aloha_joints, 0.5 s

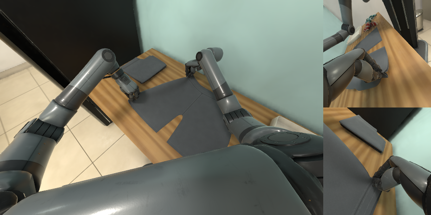R joints 27 31 -4 84 44 -73 -18, 660 -325 864, 0 0 -100, 90 44 0, 0, tips 16 35 124, 24 51 125, 6 52 126, -13 48 121. L joints 46 35 -37 94 94 -101 -76, 504 72 904, 0 0 -100, 69 73 0, 0, tips 16 -37 124, 24 -50 125, 6 -51 125, -13 -48 121. Torso joints 648. Base. Head -12 58. Camera 117 -15 1388, 52 -11 -85, -21 -98 0
[0.804, 0.605, -0.639, 1.635, 1.646, -1.765, -1.323, 0.00, 0.016, -0.037, 0.124, 0.024, -0.050, 0.125, 0.006, -0.051, 0.125, -0.013, -0.048, 0.121, 0.465, 0.543, -0.061, 1.468, 0.774, -1.278, -0.315, 0.00, 0.016, 0.035, 0.124, 0.024, 0.051, 0.125, 0.006, 0.052, 0.126, -0.013, 0.048, 0.121, 0.648, 0.000, 0.000, 0.000, -0.211, 1.014]

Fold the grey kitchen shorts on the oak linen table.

[0.831, 0.637, -0.665, 1.655, 1.693, -1.744, -1.302, 0.00, 0.023, -0.080, 0.101, 0.022, -0.025, 0.112, 0.006, -0.038, 0.118, -0.012, -0.048, 0.121, 0.462, 0.549, -0.054, 1.484, 0.779, -1.293, -0.312, 0.00, 0.023, 0.077, 0.101, 0.022, 0.025, 0.111, 0.006, 0.037, 0.117, -0.012, 0.048, 0.120, 0.648, 0.000, 0.000, 0.000, -0.211, 1.014]
